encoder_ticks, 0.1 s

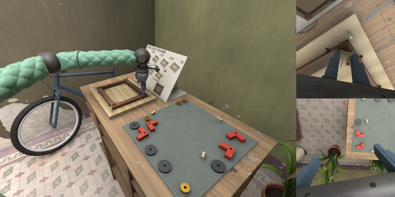R joints 126 60 -92 98 -67 115 -137, 677 -419 483, 0 0 -100, 0 100 0, 110. L joints 88 40 -87 91 -92 91 -10, 865 201 77, 0 0 -100, -87 -49 0, 23. Torso joints 604. Base. Camera 284 -330 519, 64 55 -54, 64 -77 -3
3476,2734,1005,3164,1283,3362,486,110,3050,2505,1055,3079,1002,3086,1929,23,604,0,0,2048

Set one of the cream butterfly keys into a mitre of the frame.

3476,2734,1005,3164,1282,3362,486,110,3048,2505,1055,3079,1000,3084,1930,0,604,0,0,2048
